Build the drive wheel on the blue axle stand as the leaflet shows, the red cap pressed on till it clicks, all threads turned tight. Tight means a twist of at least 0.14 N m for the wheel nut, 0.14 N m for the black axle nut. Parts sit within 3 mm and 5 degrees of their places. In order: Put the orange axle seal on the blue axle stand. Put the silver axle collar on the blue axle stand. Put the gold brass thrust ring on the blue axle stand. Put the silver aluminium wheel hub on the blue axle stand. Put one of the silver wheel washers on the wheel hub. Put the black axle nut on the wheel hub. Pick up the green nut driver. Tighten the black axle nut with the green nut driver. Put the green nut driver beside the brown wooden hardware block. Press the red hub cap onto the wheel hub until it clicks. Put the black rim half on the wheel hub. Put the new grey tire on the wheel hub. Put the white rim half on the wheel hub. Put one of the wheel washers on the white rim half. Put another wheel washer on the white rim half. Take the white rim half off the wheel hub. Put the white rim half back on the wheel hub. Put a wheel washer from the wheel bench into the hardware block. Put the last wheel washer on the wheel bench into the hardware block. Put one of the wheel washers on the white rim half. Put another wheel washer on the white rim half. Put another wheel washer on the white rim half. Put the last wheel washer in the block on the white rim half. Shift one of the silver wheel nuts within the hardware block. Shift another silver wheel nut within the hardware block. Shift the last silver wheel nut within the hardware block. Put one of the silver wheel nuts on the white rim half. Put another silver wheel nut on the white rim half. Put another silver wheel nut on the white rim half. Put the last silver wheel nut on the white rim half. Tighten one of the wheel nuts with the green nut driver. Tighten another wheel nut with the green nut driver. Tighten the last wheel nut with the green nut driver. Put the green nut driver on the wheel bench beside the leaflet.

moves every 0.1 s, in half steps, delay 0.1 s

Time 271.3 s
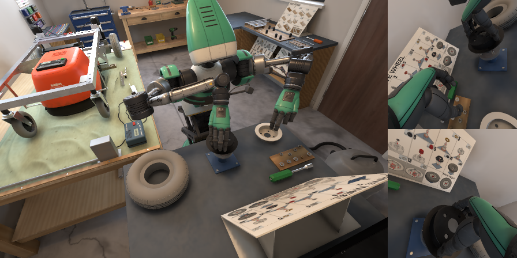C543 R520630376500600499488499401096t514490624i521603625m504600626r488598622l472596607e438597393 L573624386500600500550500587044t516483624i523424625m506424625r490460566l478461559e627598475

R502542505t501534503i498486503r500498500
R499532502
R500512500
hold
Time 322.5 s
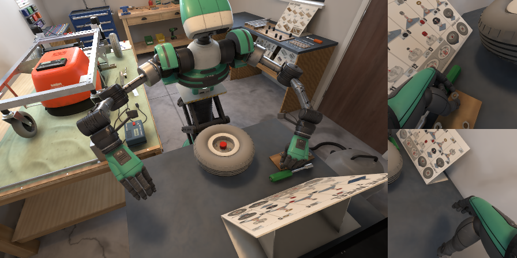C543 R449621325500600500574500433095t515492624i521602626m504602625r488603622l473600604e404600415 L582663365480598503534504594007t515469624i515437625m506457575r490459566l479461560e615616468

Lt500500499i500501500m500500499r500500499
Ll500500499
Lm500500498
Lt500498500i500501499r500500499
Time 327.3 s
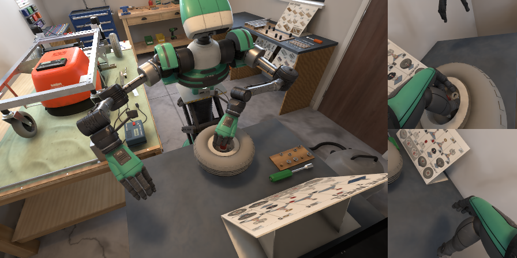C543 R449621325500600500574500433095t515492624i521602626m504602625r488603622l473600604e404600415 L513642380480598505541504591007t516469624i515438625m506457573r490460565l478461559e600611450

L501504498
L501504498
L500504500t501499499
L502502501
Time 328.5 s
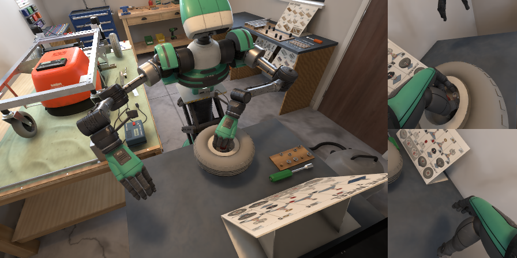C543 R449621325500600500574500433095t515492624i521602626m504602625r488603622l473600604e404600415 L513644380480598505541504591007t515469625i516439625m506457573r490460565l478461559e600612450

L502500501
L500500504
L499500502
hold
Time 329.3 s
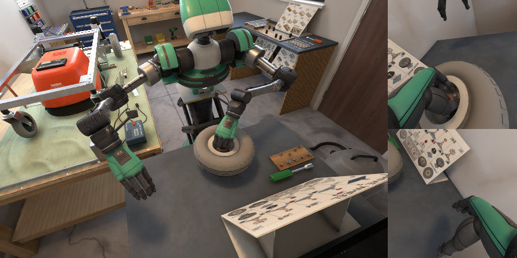C543 R449621325500600500574500433095t515492624i521602626m504602625r488603622l473600604e404600415 L513644380480598505541504591007t515469625i516438625m506457573r490460565l478461559e600612450

L500488500i500501500
L499488502
L499492502i500502500
hold
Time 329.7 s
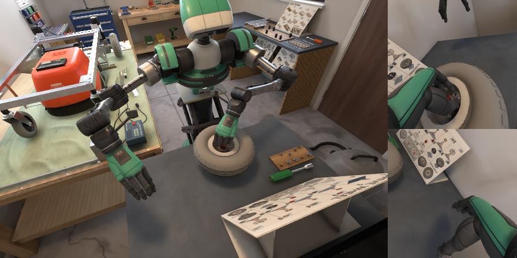C543 R449621325500600500574500433095t515492624i521602626m504602625r488603622l473600604e404600415 L513642380480598504541504591007t515469625i515438625m506457573r490460565l478461559e600611450

hold
hold
L499502502
L498504504
L499506502
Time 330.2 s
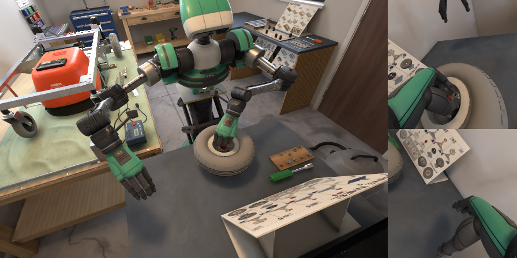C543 R449621325500600500574500433095t515492624i521602626m504602625r488603622l473600604e404600415 L513642380480598505541504591006t515469625i515439626m506457573r490460565l478461559e600611450

L500506500
L501504498
L502502501
hold
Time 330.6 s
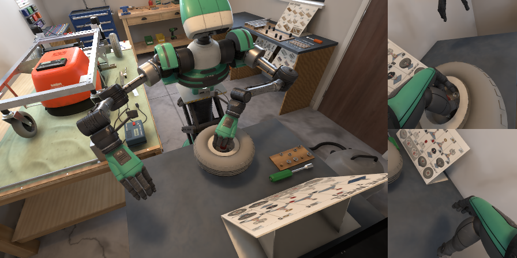C543 R449621325500600500574500433095t515492624i521602626m504602625r488603622l473600604e404600415 L513643380480598505541504591006t515469625i515439626m506457573r490460565l478461559e600612450

L501500503
L499500502
L497500501
L496500498
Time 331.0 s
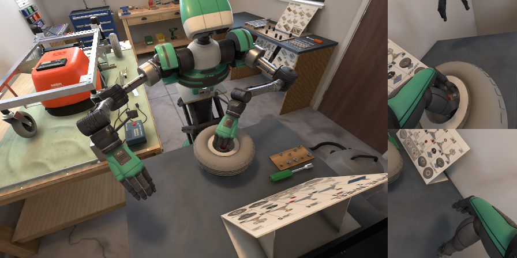C543 R449621325500600500574500433095t515492624i521602626m504602625r488603622l473600604e404600415 L513644380480598505541504591006t515469625i515439626m506457573r490460565l478461559e600612451

L499500497
L503500499
hold
L501500503
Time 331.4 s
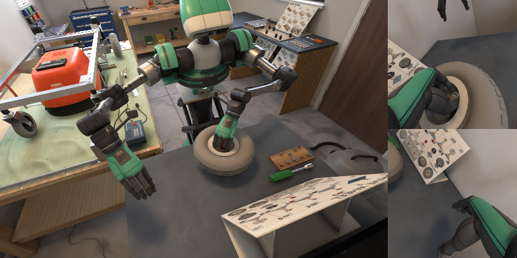C543 R449621325500600500574500433095t515492624i521602626m504602625r488603622l473600604e404600415 L513644380480598505541504591006t515469625i515439626m506457573r490460565l478461559e600612450

hold
hold
L500500500
hold
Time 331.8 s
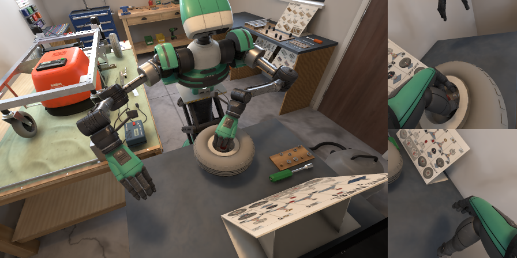C543 R449621325500600500574500433095t515492624i521602626m504602625r488603622l473600604e404600415 L513644380480598505541504591006t515469625i515439626m506457573r490460565l478461559e600612451

hold
L498500499
hold
L500500500
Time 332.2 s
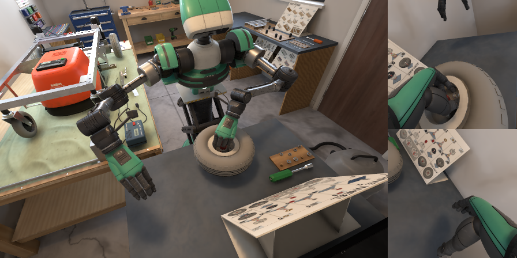C543 R449621325500600500574500433095t515492624i521602626m504602625r488603622l473600604e404600415 L513644380480598505541504591006t515469625i515439626m506457573r490460565l478461559e600612450

L502500501
L501500503
hold
L499500502
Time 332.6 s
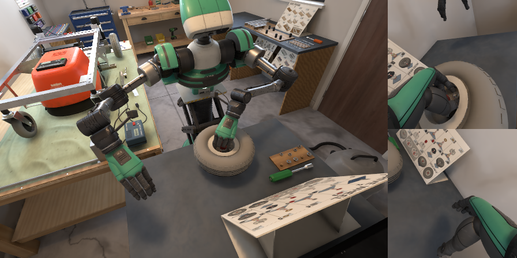C543 R449621325500600500574500433095t515492624i521602626m504602625r488603622l473600604e404600415 L513644380480598505541504591006t515469625i515439626m506457573r490460565l478461559e600612451

hold
hold
L500502500
hold
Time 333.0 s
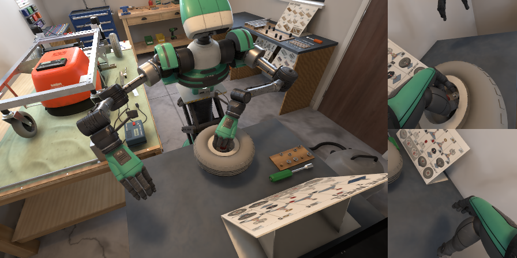C543 R449621325500600500574500433095t515492624i521602626m504602625r488603622l473600604e404600415 L513644380480598505541504591006t515469625i515439626m506457573r490460565l478461559e600612451

hold
hold
hold
hold
hold
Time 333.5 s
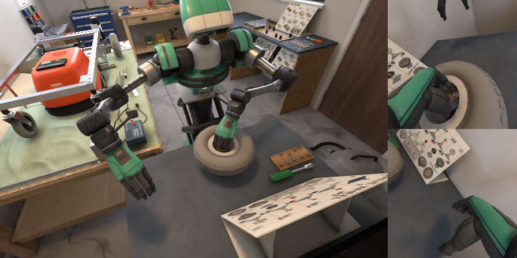C543 R449621325500600500574500433095t515492624i521602626m504602625r488603622l473600604e404600415 L513644380480598505541504591006t515469625i515439626m506457573r490460565l478461559e600612451

hold
L500504500
hold
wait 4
Lt500499500i500501500
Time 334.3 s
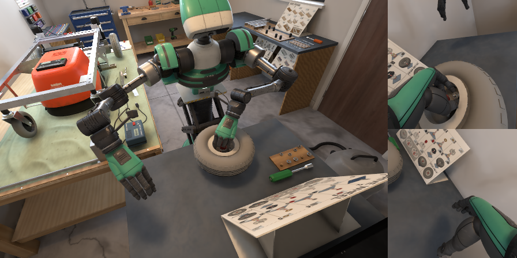C543 R449621325500600500574500433095t515492624i521602626m504602625r488603622l473600604e404600415 L513644380480598505541504591006t515469624i515439626m506457573r490460565l478461559e600612451

Lt499500500i500501500
Lt500501500i500499500
Lt500502500i500498500
Lt500503500i500497500
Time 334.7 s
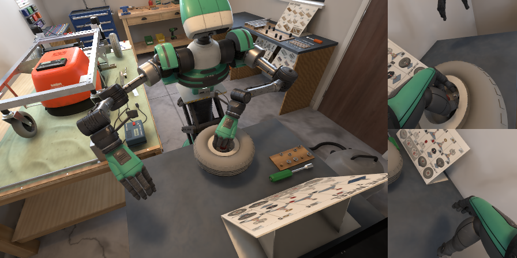C543 R449621325500600500574500433095t515492624i521602626m504602625r488603622l473600604e404600415 L513644380480598505541504591007t515469624i515438626m506457573r490460565l478461559e600612451

L500504500t500504500
hold
Lt500505501
Lt500505501
hold
L499498502t500506501
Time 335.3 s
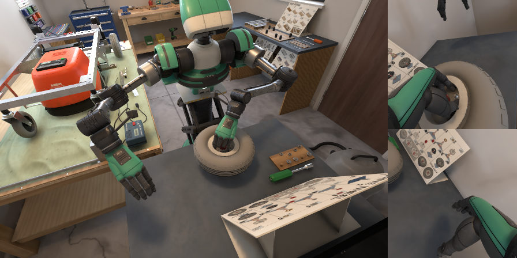C543 R449621325500600500574500433095t515492624i521602626m504602625r488603622l473600604e404600415 L513644380480598505541504591010t515471624i516435626m506457573r490460565l478461559e600612450

L499490502
L500478500e503484497
L502464501
L502458501t500497500i500499500m500500501r500500501
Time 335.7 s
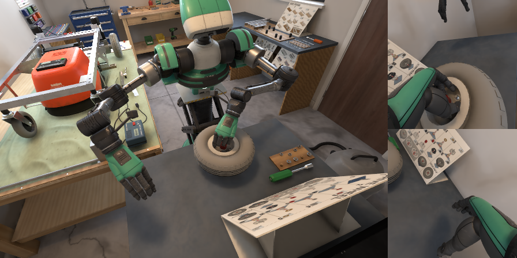C543 R449621325500600500574500433095t515492624i521602626m504602625r488603622l473600604e404600415 L513642380480598505541504591015t515476625i516435626m506457573r490460565l478461559e600611450

L499462502t500496500l500500501
L499472502m500500501
L500486500m500500501
hold
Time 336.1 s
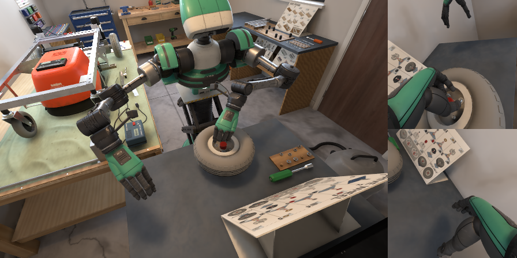C543 R449621325500600500574500433095t515492624i521602626m504602625r488603622l473600604e404600415 L513635380480598505541504591012t515473625i516435626m506457574r490460566l478461559e600607449

hold
hold
L504478502
L513460499
L537458496499500497500
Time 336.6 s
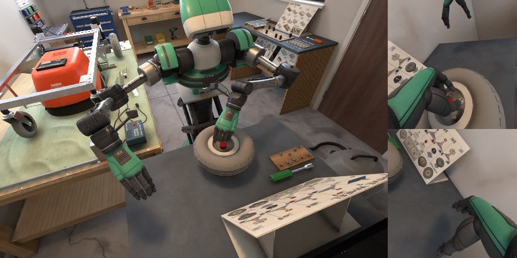C543 R449621325500600500574500433095t515492624i521602626m504602625r488603622l473600604e404600415 L513633380480598505541504591012t515472625i516435626m506457574r490460566l478461560e600607449

L562472494497498492500
L584486493496498489500
L598496491496498489500e540488537
L603502489496498489500e539490541
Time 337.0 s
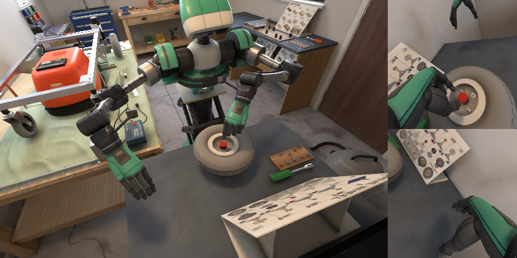C543 R449621325500600500574500433095t515492624i521602626m504602625r488603622l473600604e404600415 L525627378484599502541505591012t515472625i516435626m506457574r490460566l478461560e605604452

L605502490497496488500e535492540
L603502489497496488500e531494538
L603506489497498488500
L603512489494498489500
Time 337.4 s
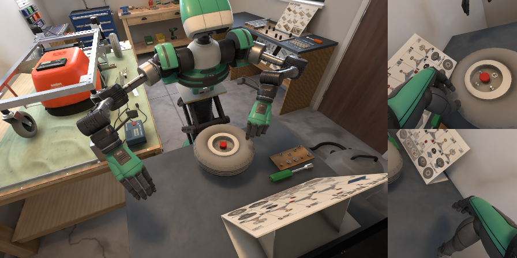C543 R449621325500600500574500433095t515492624i521602626m504602625r488603622l473600604e404600415 L547628375492600499539504592012t515472625i516435626m506457574r490460566l478461560e613602460

L601522490495496487500
L596536490495496487500
L591548492495496487500
L585562492497496488500
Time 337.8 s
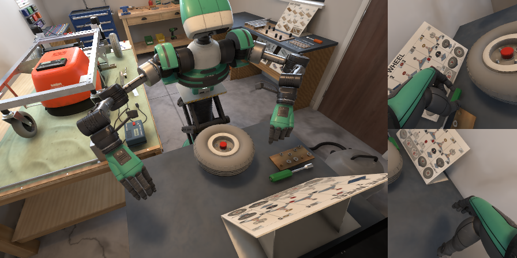C543 R449621325500600500574500433095t515492624i521602626m504602625r488603622l473600604e404600415 L568632371500600495538504593012t515472625i516435626m506457574r490460566l478461560e618603467

L576570492497496488500e510514526
L571574492497498488500
L562572494496498489500
L541562496
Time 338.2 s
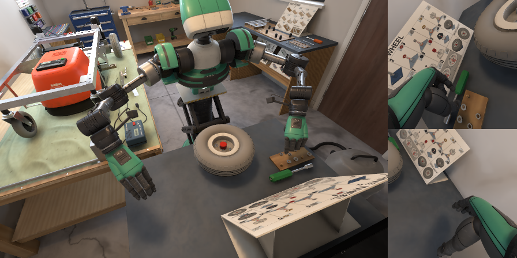C543 R449621325500600500574500433095t515492624i521602626m504602625r488603622l473600604e404600415 L584646369509599492536504593012t515472625i516435626m506457574r490460566l478461560e621606472

L518550499497498497500
L504528500
hold
L500498500500500500500
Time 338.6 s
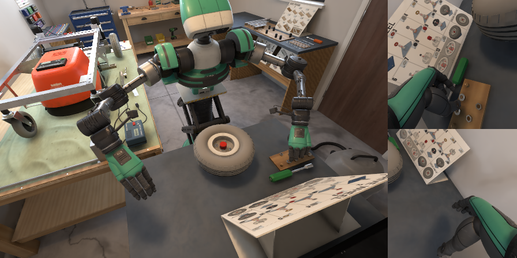C543 R449621325500600500574500433095t515492624i521602626m504602625r488603622l473600604e404600415 L590657368512599491535504593012t515472625i516435626m506457574r490460566l478461560e621610474

hold
L498502499
L498514499
L498528499
L500532500
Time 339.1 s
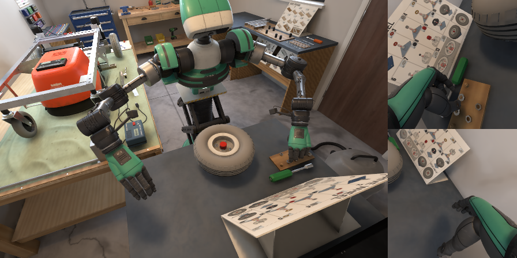C543 R449621325500600500574500433095t515492624i521602626m504602625r488603622l473600604e404600415 L590658368512599491535504593012t515472625i516435626m506457574r490460566l478461560e620610474

L500528500
L500516500
hold
hold
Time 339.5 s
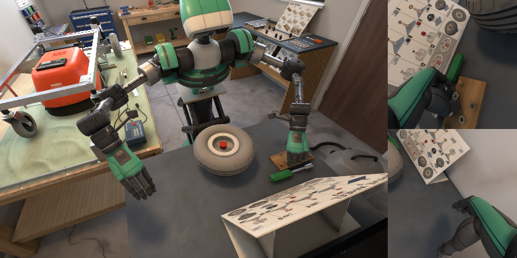C543 R449621325500600500574500433095t515492624i521602626m504602625r488603622l473600604e404600415 L590663368512599491535504593012t515472625i516435626m506457574r490460566l478461560e620612474

L498498504
L498498505
hold
L499500502
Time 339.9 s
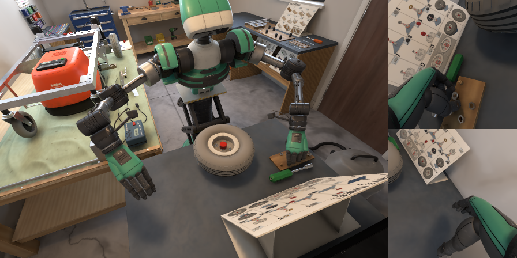C543 R449621325500600500574500433095t515492624i521602626m504602625r488603622l473600604e404600415 L590663368512599491535504594012t515472625i516435626m506457574r490460566l478461560e620612474

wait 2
Lt500495499i500505499
Lt500493500i500507500
Lt500494500i500506500
Lt500499500i500502500
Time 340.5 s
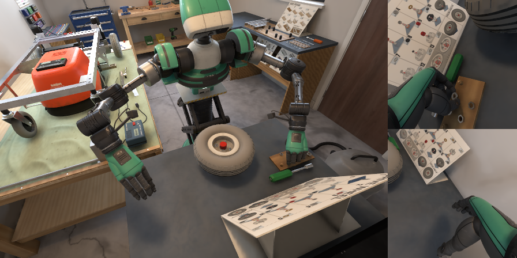C543 R449621325500600500574500433095t515492624i521602626m504602625r488603622l473600604e404600415 L590663369512599491535504593006t515468625i515438626m506457574r490460566l478461560e620612475

Li500502499m500500499l501500499
Lr500500499
Lt500499499m500500498
Li500501499
hold
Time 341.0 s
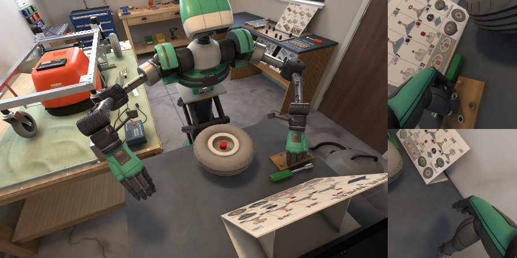C543 R449621325500600500574500433095t515492624i521602626m504602625r488603622l473600604e404600415 L590663368512599491535504593006t515469624i515439626m506456573r491460565l479461559e620612475

hold
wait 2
L500498500
L498496499
L498492499
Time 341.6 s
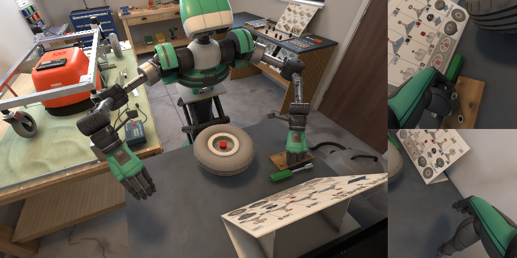C543 R449621325500600500574500433095t515492624i521602626m504602625r488603622l473600604e404600415 L590663368512599491535504593006t515469624i515438625m506456572r491460565l479461559e620612475

L499490502
L499486502
L497472501
L491454500
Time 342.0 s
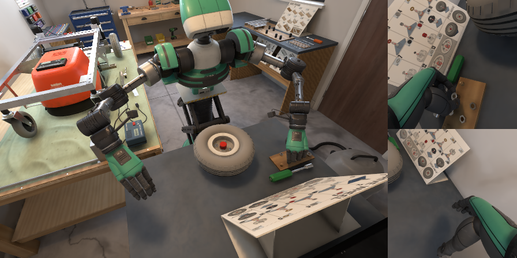C543 R449621325500600500574500433095t515492624i521602626m504602625r488603622l473600604e404600415 L589661369512599491535504593006t515469624i515439625m506456572r491460565l479461559e620612475

L472440503502502501500e504474491
L450432504502504501500
L432430505500504500500
L422432507500504500500
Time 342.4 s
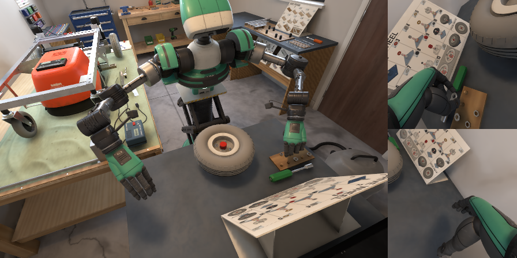C543 R449621325500600500574500433095t515492624i521602626m504602625r488603622l473600604e404600415 L582649369511599491537504593006t515469624i515439625m506456572r491460565l479461559e621608473

L418434507500504500500
L416436507500504500500
L412446507500504500500
L406458509500504500500
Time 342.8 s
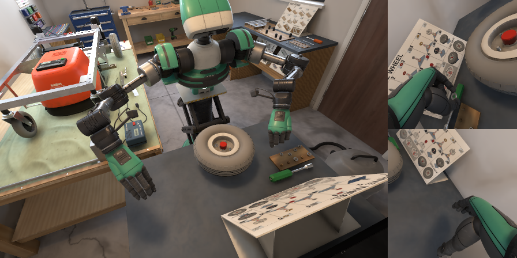C543 R449621325500600500574500433095t515492624i521602626m504602625r488603622l473600604e404600415 L565635371511599490539504592006t515469624i515439625m506456572r491460565l479461559e618604467

L400474508500504500500e471486457
L400486508502504501500e467488455
L407496507500504500500e467494457
L418504507500504500500
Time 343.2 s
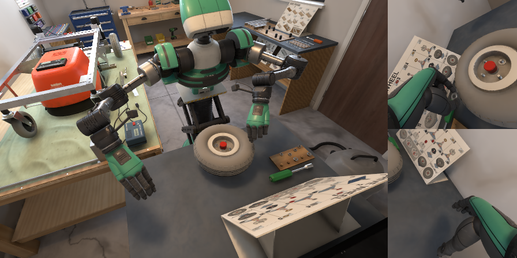C543 R449621325500600500574500433095t515492624i521602626m504602625r488603622l473600604e404600415 L545630374511599490542504591006t515469624i515439625m506456572r491460565l479461559e612601458

L446514504
L472520503
L490518502
hold
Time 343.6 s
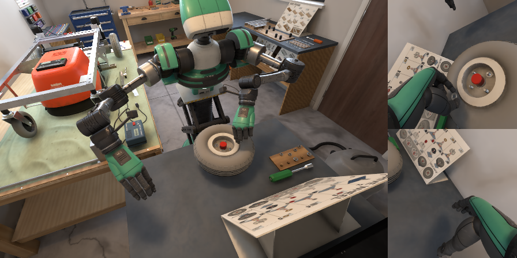C543 R449621325500600500574500433095t515492624i521602626m504602625r488603622l473600604e404600415 L535633375511599490543504590006t515469624i515439625m506456572r491460565l479461559e606602453

Lt499499500
hold
L498500499
L484504497500502500500t500499500
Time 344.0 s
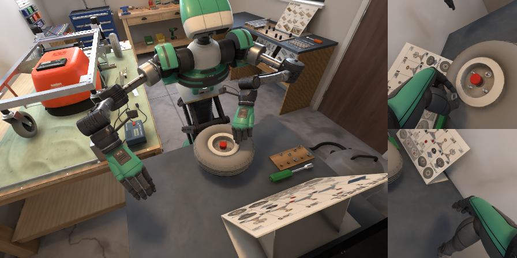C543 R449621325500600500574500433095t515492624i521602626m504602625r488603622l473600604e404600415 L535634375511599490543504590006t514469624i515439625m506456572r491460565l479461559e606603453

L466508492
L458520490
L462530492499502502500
L476536496t501498499
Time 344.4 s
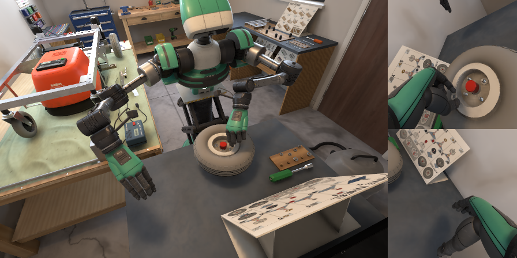C543 R449621325500600500574500433095t515492624i521602626m504602625r488603622l473600604e404600415 L529637374511599490544504590006t514469624i515439625m506456572r491460565l479461559e603604450

L490532498
L498518499500500500500
Lt500499500
hold
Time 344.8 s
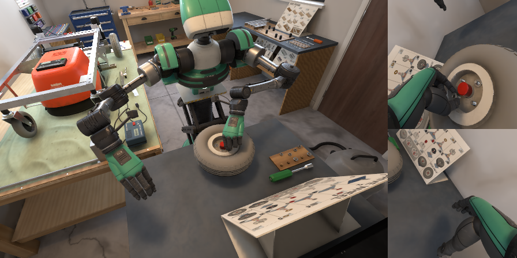C543 R449621325500600500574500433095t515492624i521602626m504602625r488603622l473600604e404600415 L526642373510599490545504589005t515468624i515439625m506456572r491460565l479461559e601607449

hold
L497502503
L495504502i500501500
L495506502l500500499
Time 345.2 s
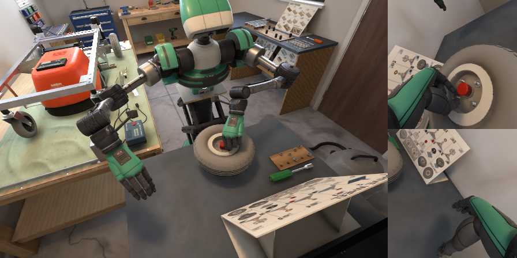C543 R449621325500600500574500433095t515492624i521602626m504602625r488603622l473600604e404600415 L526643374510599490545504589004t515467624i516440625m506456572r491460565l479461559e601607449

L498506499t500499500m500500502r500500501l500500501
L501504498t500496500i500504500
L504502500
Lt500498500i501504500
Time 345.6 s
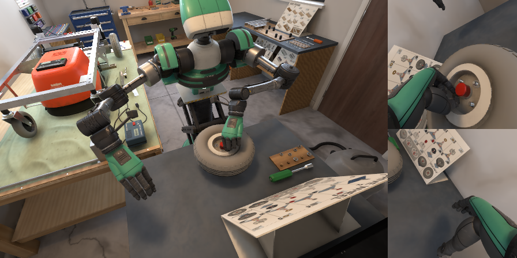C543 R449621325500600500574500433095t515492624i521602626m504602625r488603622l473600604e404600415 L526644373510599490545504589002t515466624i516442625m506457574r491460566l479461559e600608449

L501500503t500502500i501504500
L497500501i501504500
Li500504500
Lt500498500i500501500
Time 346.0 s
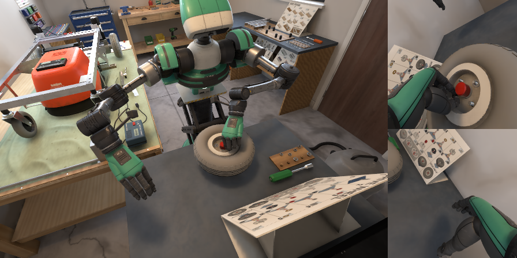C543 R449621325500600500574500433095t515492624i521602626m504602625r488603622l473600604e404600415 L526644374510599490545505589000t515467624i517446626m506457574r491460566l479461559e600608449

Lm500500499l500500499
Lt500498500i500499500
Lt500502500i499495500
Lt500505500i499490500m500500501l500500501
Lt500506500i499490500
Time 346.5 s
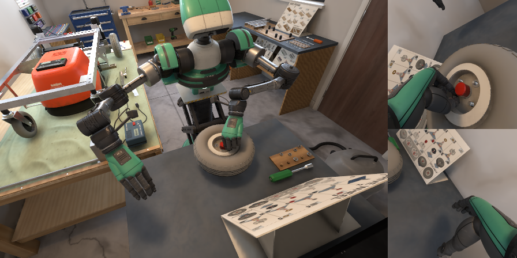C543 R449621325500600500574500433095t515492624i521602626m504602625r488603622l473600604e404600415 L526644374510599490545504589001t515466624i516444626m506456573r491460566l479461559e600608449

Li499493500
hold
hold
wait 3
L500492500
